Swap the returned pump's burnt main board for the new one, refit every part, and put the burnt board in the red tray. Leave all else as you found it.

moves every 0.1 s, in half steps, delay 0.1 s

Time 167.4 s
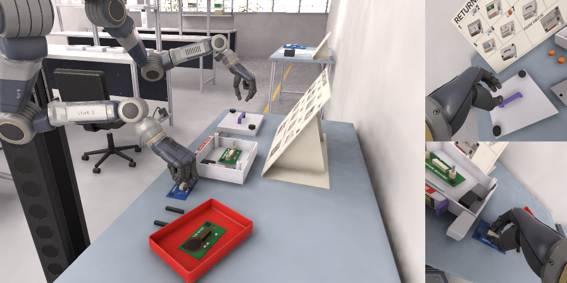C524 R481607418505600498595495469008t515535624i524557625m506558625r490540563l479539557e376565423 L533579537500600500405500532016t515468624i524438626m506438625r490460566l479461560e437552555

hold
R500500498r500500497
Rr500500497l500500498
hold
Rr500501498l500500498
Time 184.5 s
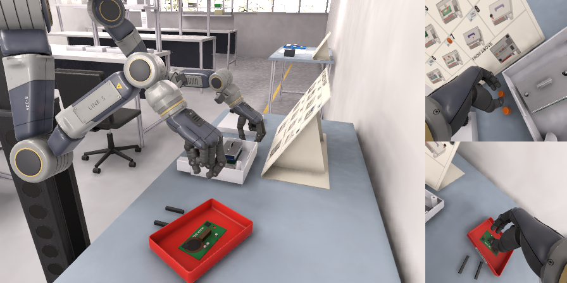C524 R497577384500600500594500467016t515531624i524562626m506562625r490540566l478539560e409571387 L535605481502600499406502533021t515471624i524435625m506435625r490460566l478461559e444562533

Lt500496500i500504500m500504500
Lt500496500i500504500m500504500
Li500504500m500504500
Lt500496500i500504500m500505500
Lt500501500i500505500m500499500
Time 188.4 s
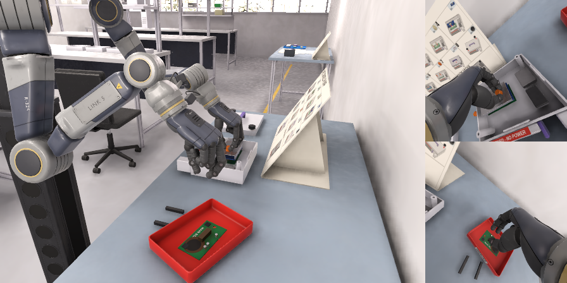C524 R497577384500600500594500467016t515531624i524562626m506562625r490540566l478539560e409572387 L514595453502600499406503533007t516464624i524443625m506441625r490457556l478459551e444564526

hold
Lt500492498i499504499m500505498
Lt500501500i500501500m500501500
Lt500502500i500498500m500498500
Lt500502500i500497500m500497500
Lt500502500i500497500m500497500
Li500498500m500498500
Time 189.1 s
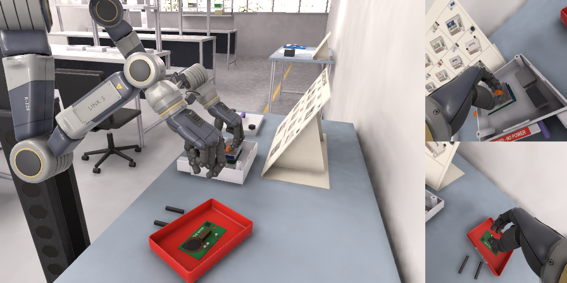C524 R497577384500600500594500467016t515531624i524562626m506562625r490540566l478539560e409572387 L513595453502600499406503533013t515467624i524439625m506438625r490457556l478459551e444564526

hold
Lt500501500i500499500r500501502l501502502
Lt500501500r500502506l501502505
L498496500i500499500r500501505l500501504
L498492502r500501503l500501503
L498484502r500502503l500500502
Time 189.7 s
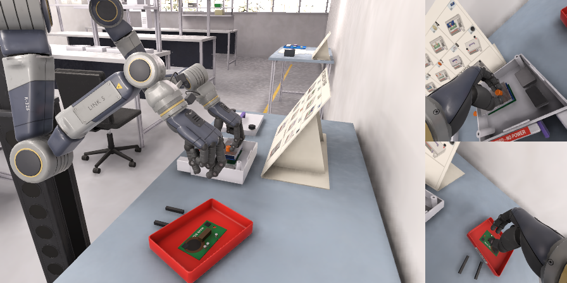C524 R497577384500600500594500467016t515531624i524562626m506562625r490540566l478539560e409572387 L513595453502600499406503533016t515469624i524438625m506437625r490459561l478460555e444564526

L498482502t500495500i500504500m500505500r500501505l501501504
L498484500
L498488500t500495500i500505500m500505500
L498492500t500495500i500505500m500505500
Lt500496500i500505500m500505500
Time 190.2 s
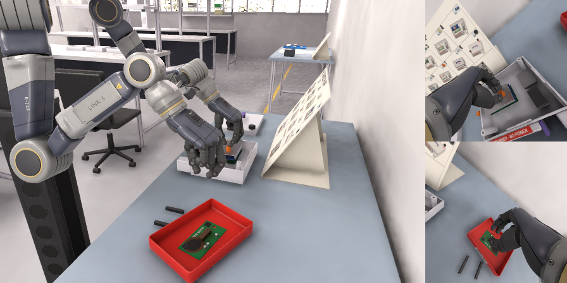C524 R497577384500600500594500467016t515531624i524562626m506562625r490540566l478539560e409572387 L513591453502600499406503533005t515463624i524443625m506443625r490460566l479461559e446563526

L498500500t500496500i500505500m500506500
L498506500t500495500i500505500
L498510500t500495498i499503499m500503498
L498512502t501482492i497509496m499509495r500500498l500499498
L498514502t504469484i496515493m498515492r500500497l500500497
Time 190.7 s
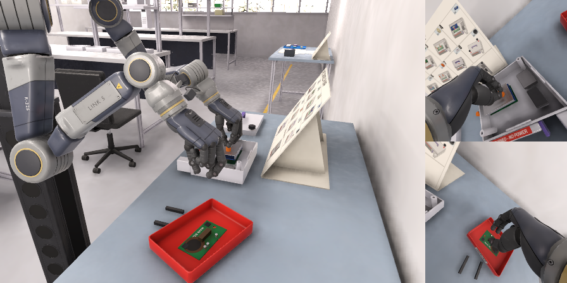C524 R497577384500600500594500467016t515531624i524562626m506562625r490540566l478539560e409572387 L514593453503600499406503533000t515458624i523449625m506450624r490460566l479461559e445564526

L498516502t505463479i495519491m498518490l501500497
L498520502t504468483i496515493m498514492r500500497l501499497
L500522502t503474487i495509496m499510494r500500497l501499498
Lt503480491i498508496m499507496l500499498
Lt504478490i500511495r500499498l500499498
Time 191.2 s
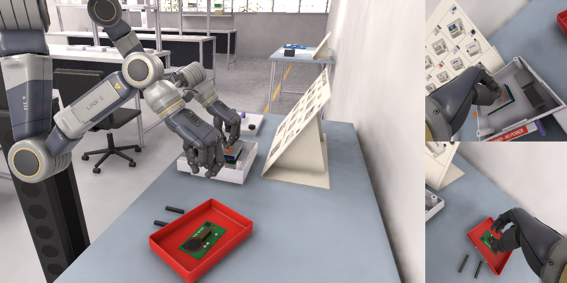C524 R496577384501600500594500467016t515531624i524562626m506562625r490540566l478539560e409571387 L512594452503600498406503533000t515455623i523450625m504455622r490460561l479460555e444564526

Lt504477489m501506497
Lm501506497r500499498
Lt503476488i497512495r499499499
Lt502475487i497514494m498507496
L507508505502498500500t503474487m499507496r500499499
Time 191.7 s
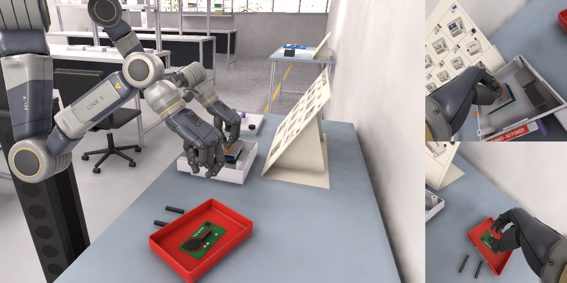C524 R496577384501600500594500467016t515531624i524562626m506562625r490540566l478539560e409571387 L512594453503600498406503533000t516454623i525450625m506455622r490459559l479459553e444564526

L507494505t503474486r500499499
L508470511t501478488i493509495m498506496
L512442522t500494496i496501498m500495500r500500502l500500502e525482514
L513444542500500500500t498515502i498488501m501482503r500503504l501502503
L520470568t498522503i499486500m501479504r500502506l501502506
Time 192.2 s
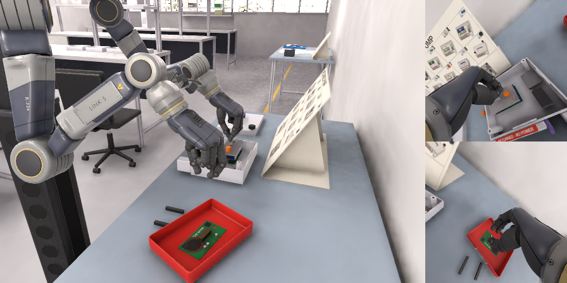C524 R497577384500600500594500467016t515531624i524562626m506562625r490540566l478539560e409572387 L516585458503600499405503532000t517451621i525446625m506453621r490459560l479460555e447562528

L525492585m501481505l500501504
L527498589m500490502r500499503l500500503
L529504586r500500502e479496532
L530516582e479496530
L521536565
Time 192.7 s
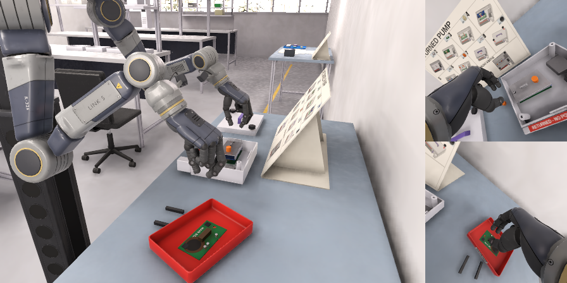C524 R497577384500600500594500467016t515531624i524562626m506562625r490540566l478539560e409571387 L523586481503600499405503532023t515472624i524434625m507434625r490460566l479461559e440562537

L510562535
L500560510
L498534500
L498510500
hold
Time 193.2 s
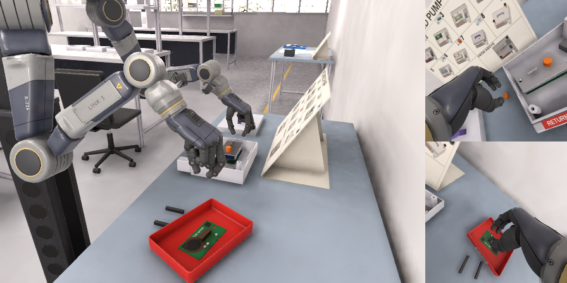C524 R497577384500600500594500467016t515531624i524562626m506562625r490540566l478539560e409571387 L525597486502600499405503532024t515472624i524434625m507434625r490460566l479461559e435565536

hold
hold
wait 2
L498514500
L500530500
L498540500
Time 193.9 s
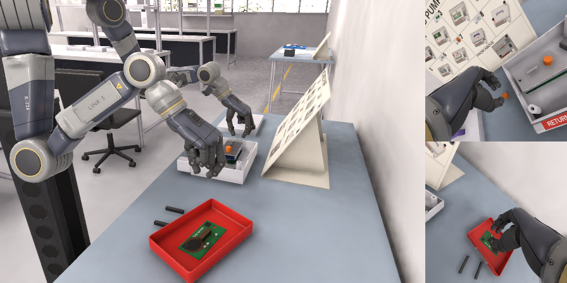C524 R497577384500600500594500467016t515531624i524562626m506562625r490540566l478539560e409571387 L525600486503600499405503532024t515472624i524434625m507434625r490460566l479461559e434565535

L498540498t500495500i500504500m500504500
L498530500t500494500i500505500m500505500
L498516500i500505500
L498506500t500495500i500505500m500505500
Lt500496500i500505500m500505500
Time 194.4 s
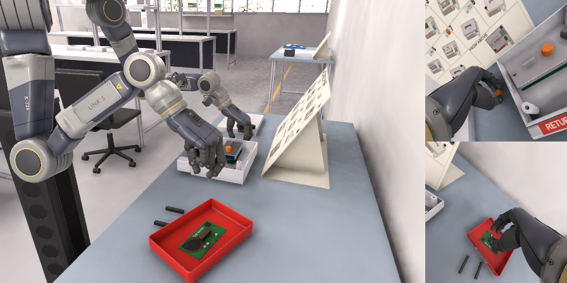C524 R497577384500600500594500467016t515531624i524562626m506562625r490540566l478539560e409571387 L525607486503600499405503532013t515467624i524439626m507439625r490460566l479461559e432566533

Lt500496500i500506500m500505500
Lt500499500i500501500m500501500
Lt500491497i499503498m499503498r500500499
Lt501484494i498506497m499506496r500500497l500500498
Lt502480492i498509496m499509495l501500497
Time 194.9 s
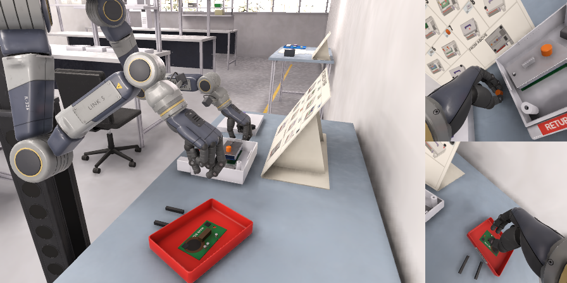C524 R497577384500600500594500467016t515531624i524562626m506562625r490540566l478539560e409571387 L525607485503600499405503532008t515465624i524442625m506441625r490460565l479461559e432566533

Lt502482493i498509497r500500497
L498492500t502483494i498510497r500500497l501499497
L498456500r500500497e517490515
L498420500r500500497l500500498e530482523
L497404496r500500497l500500498
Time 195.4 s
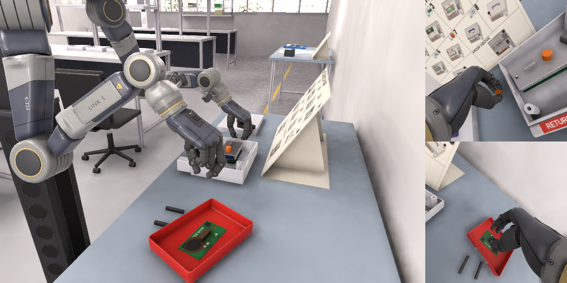C524 R497577384500600500594500467016t515531624i524562626m506562625r490540566l478539560e409572387 L525598486503600499405503532007t515464624i524442626m506442625r490460560l479460555e434565536

L493408485
L482438454m500508497r500499498l500499498
L473476427
L476516431
L482542452r499499499l500499499e497508482
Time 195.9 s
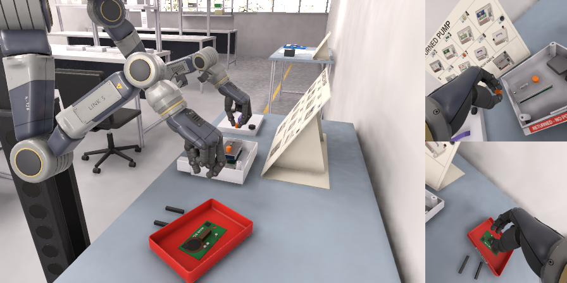C524 R497577384500600500594500467016t515531624i524562626m506562625r490540566l478539560e409572387 L521586473503600499405503532007t515464624i524442626m506442625r491459558l479459552e442563533

L488536476
L495516493
Lr500499499l500499499
hold
hold
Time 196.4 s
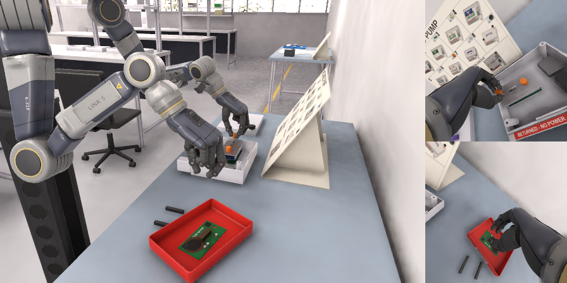C524 R497577384500600500594500467016t515531624i524562626m506562625r490540566l478539560e409572387 L520592470503600499405503532007t515464624i524442626m506442625r490458556l478458551e440564532

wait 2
L496508501
L494514501
L494516501
L496514503500500500500
L498512502
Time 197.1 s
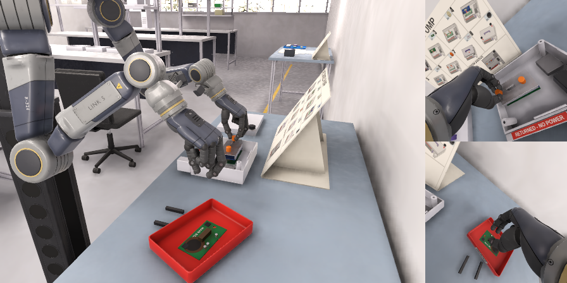C524 R497577384500600500594500467016t515531624i524562626m506562625r490540566l478539560e409572387 L519595470503600499405503532007t515464624i524442626m506442625r490458556l478458551e438565532

L498508500
hold
hold
hold
hold
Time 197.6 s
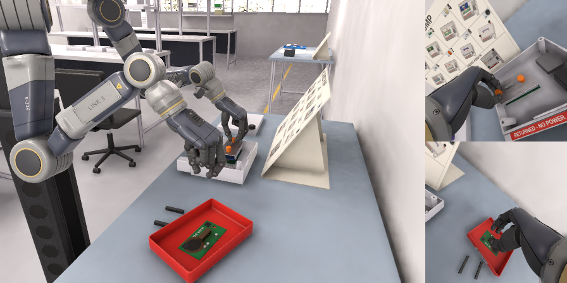C524 R497577384500600500594500467016t515531624i524562626m506562625r490540566l478539560e409572387 L519596470503600499405503532007t515464624i524442626m506442625r490458556l478458551e438565532

hold
Lt501492497i499505498m500504498
Lt501500500i500501500m500501500
Lt500502500i500498500m500498500
Lt500502500i500497500m500497500
Lt500503500i500496500m500496500
L498498500
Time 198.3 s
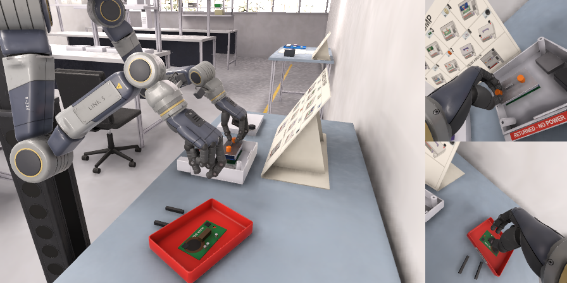C524 R497577384500600500594500467016t515531624i524562626m506562625r490540566l478539560e409572387 L519596470502600499405502532012t515466624i524440626m506439625r490458556l478458551e438565531

hold
Lr500501502l500501502
Lr500501504l500501503
Lt500501500l501502506
L498492500r500501506l500501503
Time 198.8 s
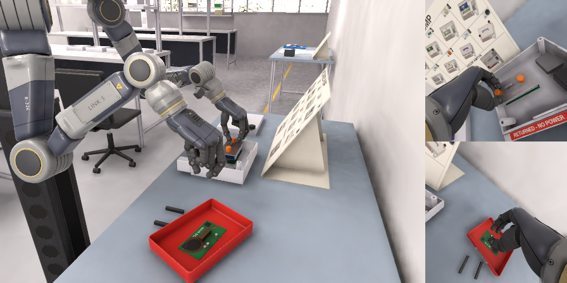C524 R497577384500600500594500467016t515531624i524562626m506562625r490540566l478539560e409572387 L519596470502600499405502532016t515468624i524437626m506437625r490459559l478459553e438565531

L498484500l501502504
L498480500t500496500i499507500m500505500r500501505l501501504
L498482500r500500503
L498486500t500496500i500507499m500505500l500500502
L498492500t500496500i500507499m500505500
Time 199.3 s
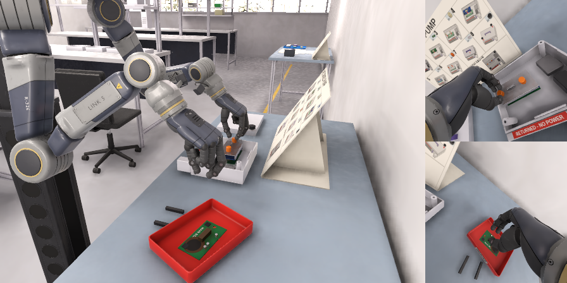C524 R497577384500600500594500467016t515531624i524562626m506562625r490540566l478539560e409572387 L519592470502600499405503532009t515466624i523443626m506441625r490460566l479461559e440564532

Lt500496500i500506500m500505500
L498502500t500496500m500505500
L498506500t500496500m500505500
L498510500t500496500
L498512502t500496500
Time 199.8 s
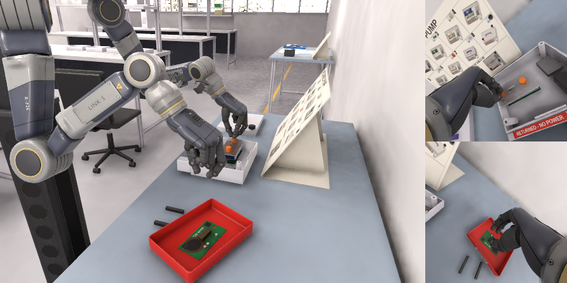C524 R497577384500600500594500467016t515531624i524562626m506562625r490540566l478539560e409571387 L519592470502600499405503532000t515461624i524449626m506448626r490460566l479461560e439564532

L498516500t501491497i499505498m500504498r500500499l500500499
L496520501t503478490i497512495m499510495r500500497l501500497
L494522501t505465481i495518491m499516491
L496520501t506462477i493520489m498517490r500500497
Li493521489r500500497l501500498
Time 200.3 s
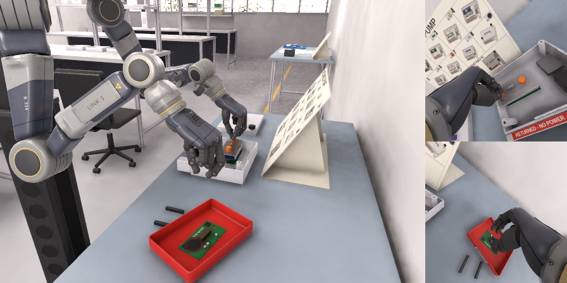C524 R496577384501600500594500467016t515531624i524562626m506562625r490540566l478539560e409571387 L519594470503600499405504532000t514456623i524451625m505454623r490460563l479461557e438565531

Lt506465478m499514491l501500498
Lr500500497l500500498
Lr500500497l500500498
Ll500500498
Lr500499498l500499498
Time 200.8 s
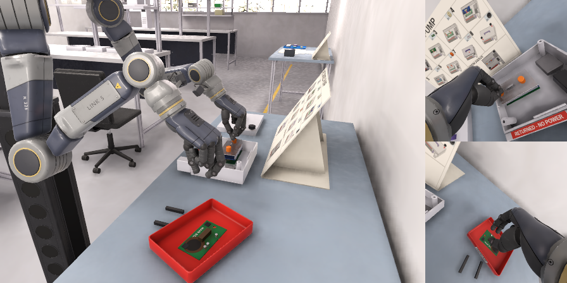C524 R496577384501600500594500467016t515531624i524562626m506562625r490540566l478539560e409571387 L519594470503600499405503532000t515455623i524453625m506454623r490460559l479461554e438565531

L500510502r500499498l500499498
L500496502
L504472511t505470482i494517491m499511492
L507444531t502487493i498503497m500498498r500501502l500500503e518482521
L508444559500500500500t501510501i502486502m501484502r500501506l500499505e508482533
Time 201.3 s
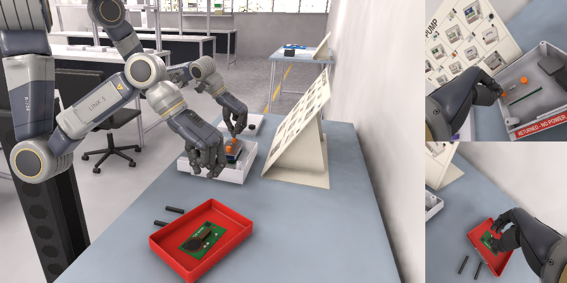C524 R497577384500600500594500467016t515531624i524562626m506562625r490540566l478539560e409571387 L520588473502600499405502532000t515455622i524452625m506453622r491460557l479460552e441563533

L511470589t500518502i501482501m501480503l500501506e488490535
L516492605i501484501l500501503
L520498608500500502500i499491499r500500502l500500502
L520500606r500500502l500500502
L520500606500498502500t500502500
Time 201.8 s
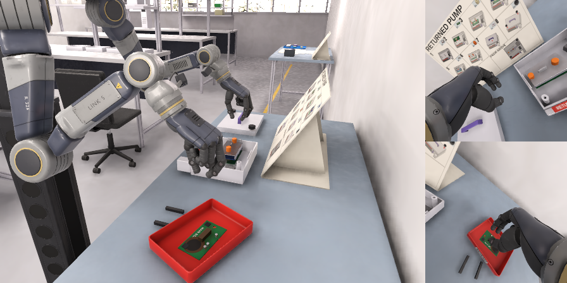C524 R497577384500600500594500467016t515531624i524562626m506562625r490540566l478539560e409571387 L525584500501600499405502532024t515472624i524434625m507433625r491461564l478460558e435561542

L518500606e490484534
L518498608r499499501e494480538
L518498608e500478535
L520498606r500499501
L517514590502498502500r500500501
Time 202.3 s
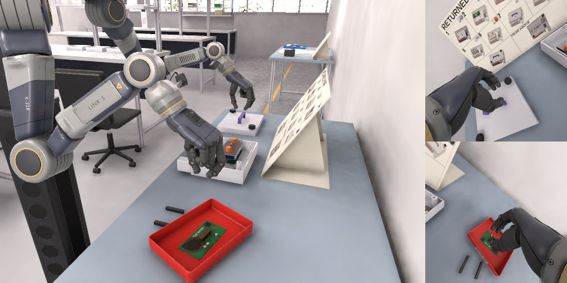C524 R497577384500600500594500467016t515531624i524562626m506562625r490540566l478539560e409572387 L531584529500600499405501532025t515473624i524433625m507433625r490460565l478460559e433557551

L511542567
L505548540
L501528516
L499508504
hold
